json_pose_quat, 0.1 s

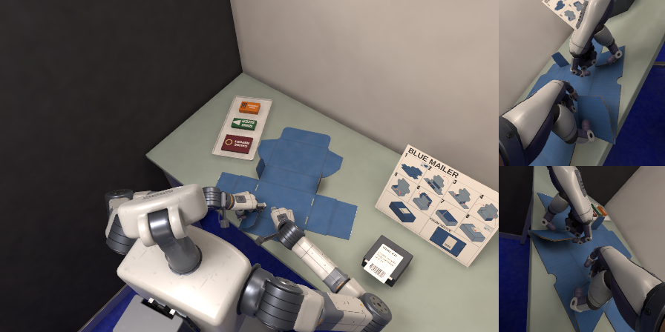R 422 -37 18, 10 8 -99, 76 64 13, 29, tips 17 16 107, 16 78 107, 6 44 74, -10 40 66, -21 39 60. L 427 76 16, 9 -10 -99, -68 72 -13, 27, tips 19 -17 106, 16 -78 108, 6 -41 74, -10 -40 66, -22 -39 60. Base. Camera -146 -382 1352, 47 35 -81, 45 -89 -12
{"right": {"position": [0.422, -0.037, 0.018], "rotation": [0.030, 0.421, 0.905, 0.060], "gripper": 0.029, "thumb": [0.017, 0.016, 0.107], "index": [0.016, 0.078, 0.107], "middle": [0.006, 0.044, 0.074], "ring": [-0.010, 0.040, 0.066], "little": [-0.021, 0.039, 0.060]}, "left": {"position": [0.427, 0.076, 0.016], "rotation": [0.022, -0.367, 0.928, -0.061], "gripper": 0.027, "thumb": [0.019, -0.017, 0.106], "index": [0.016, -0.078, 0.108], "middle": [0.006, -0.041, 0.074], "ring": [-0.010, -0.040, 0.066], "little": [-0.022, -0.039, 0.060]}, "base": [0.000, 0.000, 0.000]}

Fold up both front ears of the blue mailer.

{"right": {"position": [0.416, -0.045, 0.042], "rotation": [0.024, 0.341, 0.938, 0.065], "gripper": 0.030, "middle": [0.006, 0.044, 0.073], "little": [-0.021, 0.039, 0.059]}, "left": {"position": [0.423, 0.083, 0.042], "rotation": [0.018, -0.288, 0.955, -0.065], "gripper": 0.028, "thumb": [0.020, -0.017, 0.106], "middle": [0.006, -0.043, 0.074], "little": [-0.021, -0.039, 0.060]}}
